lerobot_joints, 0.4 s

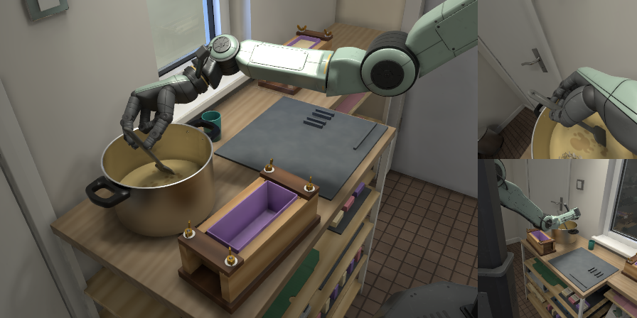R joints 37 41 51 57 -58 -3, 799 -276 204, 44 70 -57, 86 -52 2, 13, tips 19 38 149, 30 70 150, 8 71 149, -13 51 67. Torso joints 682. Base. Camera 757 498 703, -17 -78 -60, -97 24 -4
{"j1.pos": 36.9, "j2.pos": 40.6, "j3.pos": 51.2, "j4.pos": 57.3, "j5.pos": -58.2, "j6.pos": -3.3, "grip.pos": 12, "thumb_x.pos": 18.9, "thumb_y.pos": 37.8, "thumb_z.pos": 148.5, "index_x.pos": 30.5, "index_y.pos": 69.6, "index_z.pos": 149.6, "middle_x.pos": 8.4, "middle_y.pos": 70.7, "middle_z.pos": 149.3, "ring_x.pos": -13.4, "ring_y.pos": 51.3, "ring_z.pos": 67.4, "t1.pos": 682.2, "forward.pos": 0.0, "left.pos": 0.0, "turn_left.pos": 0.0}

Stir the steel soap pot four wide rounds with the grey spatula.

{"j1.pos": 39.6, "j2.pos": 35.4, "j3.pos": 56.6, "j4.pos": 66.5, "j5.pos": -50.3, "j6.pos": 1.4, "grip.pos": 0, "thumb_x.pos": 21.4, "thumb_y.pos": 56.4, "thumb_z.pos": 142.8, "index_x.pos": 28.8, "index_y.pos": 59.6, "index_z.pos": 146.1, "middle_x.pos": 7.3, "middle_y.pos": 62.4, "middle_z.pos": 145.4, "ring_x.pos": -13.3, "ring_y.pos": 50.5, "ring_z.pos": 67.9, "t1.pos": 682.2, "forward.pos": 0.1, "left.pos": 0.0, "turn_left.pos": 0.0}
